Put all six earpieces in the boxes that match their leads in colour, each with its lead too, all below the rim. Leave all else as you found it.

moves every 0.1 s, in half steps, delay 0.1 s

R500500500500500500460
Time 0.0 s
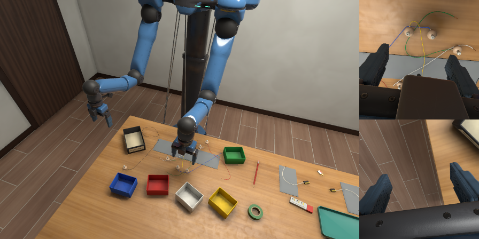C544 R398696449500600500591500459094e436662514 L510703396500600500409500541094e541663468

R506498494497492502460 L503492501498500501500
R512498485490482506460 L504480500495500503500
R522498472486460511460 L518466498489496505500
R534496457485434514460 L538452497484490505500
R544494446488416515468 L562446493481486507500
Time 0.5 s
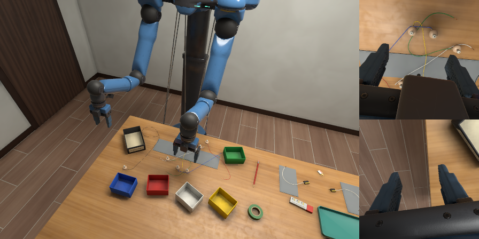C544 R402696442494599490599505489053e440664515 L514696396497600492407500538094e543665470

R547494439491408515500 L579450490478482507500
R549496435495404518500 L590454488480480506500
R549496435499402517500 L594458487482478505500
R549496435502402518500 L597462488483476504500
R549496435502402518500 L598466487482476502500
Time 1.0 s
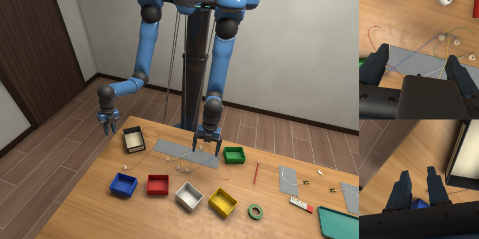C544 R416695425493598481567519572028e445661508 L539683393495596472402500518094e553669476

R549498435502402518500 L600466486484476501500
R549500433500402519500 L598464487484476501500
R549506433501402521500 L592468488484478501500
R549512435501402521500 L583472489487480499500
R543524441501406521500 L563478491489484498500
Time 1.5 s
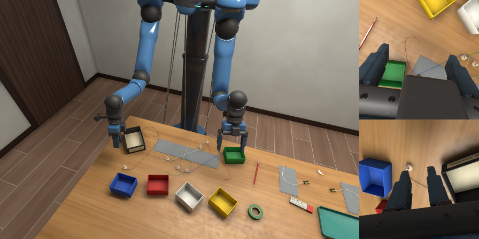C544 R430696406495597477477521595028e449654497 L565674389501591458400500497094e561669477

R536540448500412519500 L541484493492490498500
R522544464499430517500 L522492498
R509536485498456511500 L507496500499498498500
R501524497499478506500
hold
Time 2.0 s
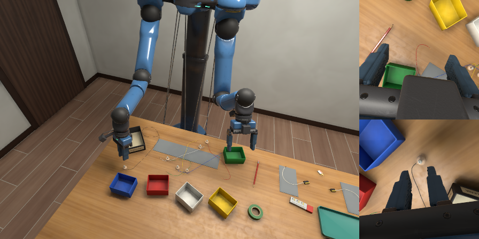C544 R435706398496597475428514568028e451649492 L571672388504589455400501492094e562669477

hold
hold
R500502500
R499508498
R498516497
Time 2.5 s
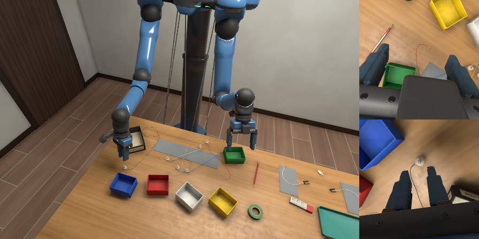C544 R435707398496597475428515568028e450649492 L571672388505589455400501492094e562669477

R497530492
R496540491
R497546488
R497544488497500499500
R499532491
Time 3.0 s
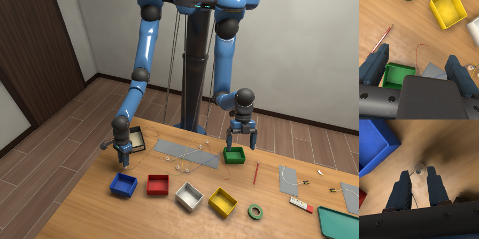C544 R434718395496597474428515568028e449644487 L571672388505589455400501492094e562669477

R501520497
R500508500
hold
R500500500
hold
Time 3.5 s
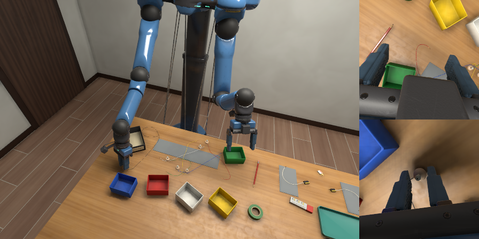C544 R434721395496596474428515568028e449643486 L571672388505589455400501492094e562669477

hold
R500498500500500500479
hold
hold
hold
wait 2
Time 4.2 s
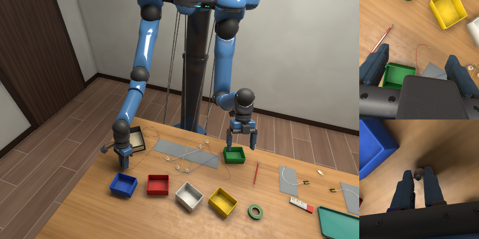C544 R434721395496596474428515568008e449643486 L571672388505589455400501492094e562669477

hold
hold
R500498500499502498497
R500492500494506490500
R501482502486508483500
R503468505484508479500 L500498500
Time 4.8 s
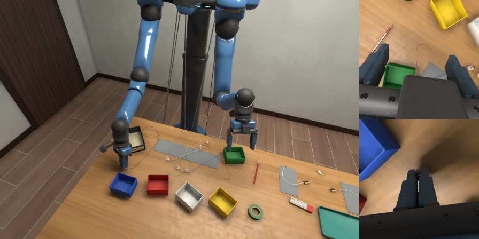C544 R434719395502595469432524569007e448647490 L571672388504589455400501492094e562669477

R508456512484506479500
R519444526484500479500
R529436541484496479500
R534428549485492481500
R536420553485488484500
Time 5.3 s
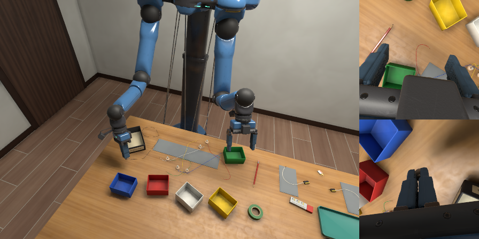C544 R440703403520587456439546564007e448661506 L571672388504589455400501492094e562669477

R536412556483486485500
R537406557483486485500
R536400560483482485500
R534394561481480486500
R533390562479478490500
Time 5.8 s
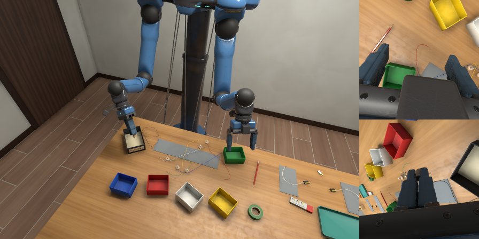C544 R450676419538575446438564545007e449668519 L571672388504589455400501492094e562669477

R532386560478476492500
R529382557478474495500
R526380555475472497500
R520380549472472501500
R515380545472472504500
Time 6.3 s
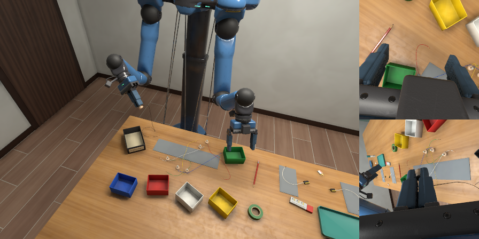C544 R457644435553560441433573513007e446667520 L571672388504589455400501492094e562669477

R509378540468472506500
R504378533467474507500
R500380526468476509500
R494384520469480511500
R487388513470482509500
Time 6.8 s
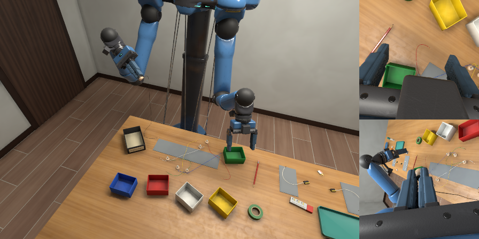C544 R457611444563547438428565476007e435657507 L571672388505589455400501492094e562669477

R484392508473484510500
R481396503476488511500
R478402500479492509500
R477408493484496508500
R475414490487498506500
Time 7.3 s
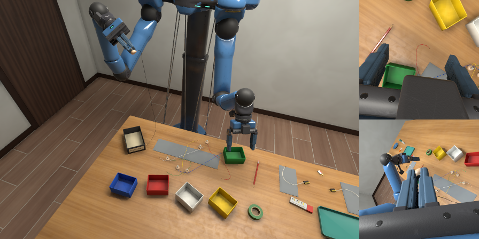C544 R452583445565539435426551456007e421638494 L571672388505589455400501492094e562669477

R472424490492498503500
R472432490494500502500
R472442487
R475452487496502498500
R478466488500502496500
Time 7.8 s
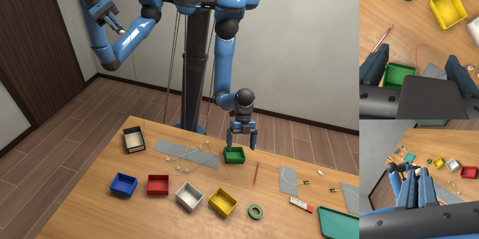C544 R444565441565537433425547453007e412623489 L571672388505589455400501492094e562669477

R482482490502502496500
R486492493502502496500
R488498496502500496500
R492500498502498496500
hold
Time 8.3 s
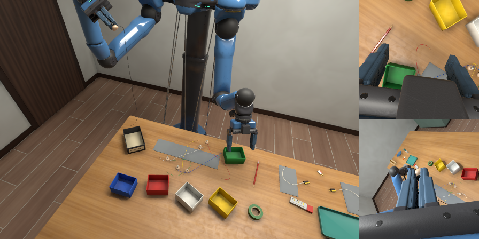C544 R440563439566536434427551455007e410620489 L571672388505589455400501492094e562669477

hold
hold
hold
hold
hold
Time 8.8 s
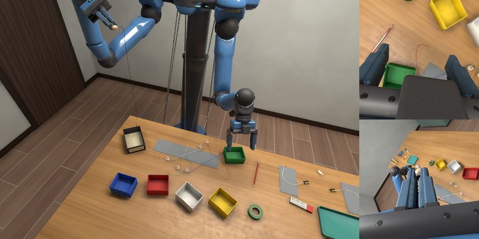C544 R440563439566536434427551455007e410620489 L571672388505589455400501492094e562669477

hold
hold
hold
hold
hold
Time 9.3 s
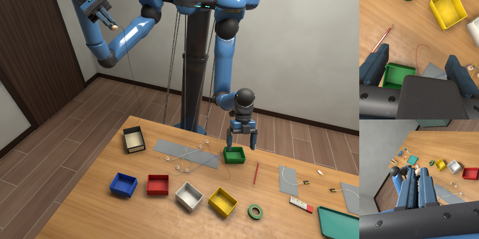C544 R440563439566536434427551455007e410620489 L571672388505589455400501492094e562669477

hold
hold
hold
hold
hold
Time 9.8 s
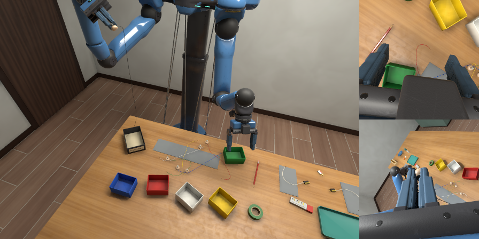C544 R440563439566536434427551455007e410620489 L571672388505589455400501492094e562669477

hold
hold
hold
hold
hold
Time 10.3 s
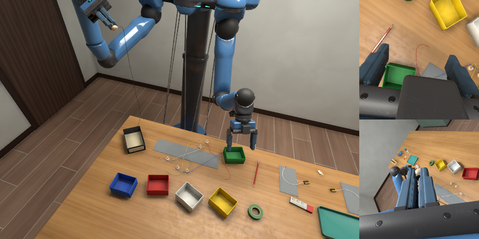C544 R440563439566536434427551455007e410620489 L571672388505589455400501492094e562669477

hold
hold
hold
hold
hold
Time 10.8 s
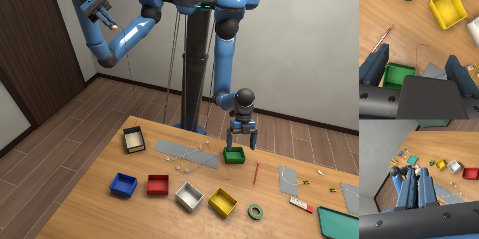C544 R440563439566536434427551455007e410620489 L571672388505589455400501492094e562669477

hold
hold
hold
hold
hold
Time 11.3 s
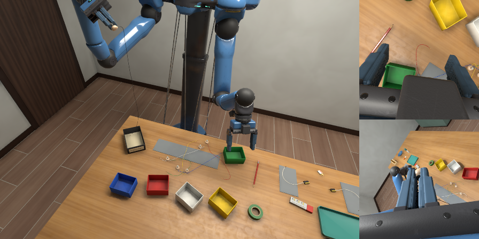C544 R440563439566536434427551455007e410620489 L571672388505589455400501492094e562669477

hold
hold
hold
hold
hold
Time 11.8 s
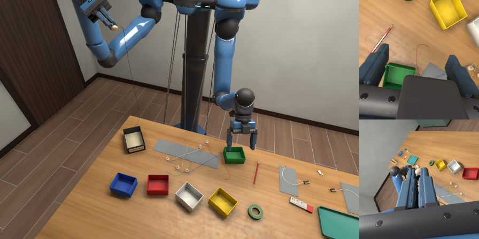C544 R440563439566536434427551455007e410620489 L571672388505589455400501492094e562669477

hold
hold
hold
hold
hold
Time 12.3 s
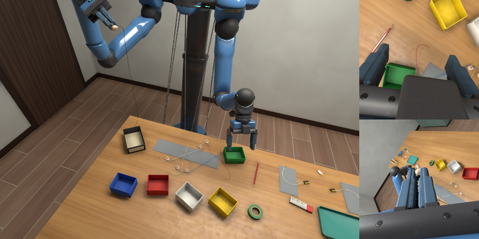C544 R440563439566536434427551455007e410620489 L571672388505589455400501492094e562669477

hold
hold
hold
hold
R503506505497498502500
R505514508493494507500
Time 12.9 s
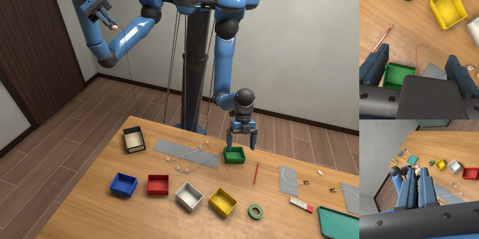C544 R440563439566536434427551454007e410621489 L571672388505589455400501492094e562669477

R509522511487490513500
R513530513485490517500
R516538511483490518500
R516544506486490516500
R513550499495494508500
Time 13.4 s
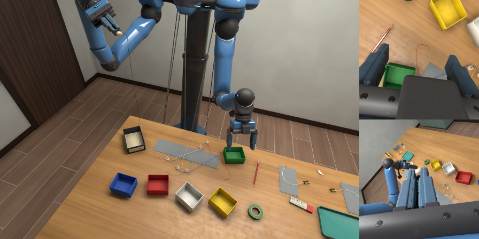C544 R444571442567536435426534442007e413630492 L571672388505589455400501492094e562669477

R511554491504500500500
R508554483514506489500
R504552476523512480500
R499550472529518474500
R494548468531520471500
